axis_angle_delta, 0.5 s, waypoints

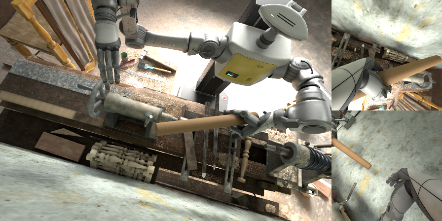R 478 -569 1230, 54 15 -83, 76 34 55, 99, tips 9 -6 133, 25 108 135, 7 108 135, -11 109 131. L 496 -158 1189, -39 -86 -32, -60 -2 80, 1, tips 18 -45 131, 24 -64 134, 6 -60 132, -11 -63 131. Camera 729 -383 1717, -33 2 -95, -25 96 11

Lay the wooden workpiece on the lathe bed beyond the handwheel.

right position: 0.8 9.1 1.9; rotation: -0.25 -0.94 0.22 17.5; gripper: 9.9; thumb: 0.0 0.0 0.0; middle: 0.0 -0.1 0.0
left position: -0.9 -12.2 0.1; rotation: -0.61 0.48 0.63 9.0; gripper: 0.0; thumb: -0.3 -1.4 -0.5; index: -0.2 1.7 -0.6; middle: 0.0 0.2 0.0; ring: 0.0 0.2 0.0
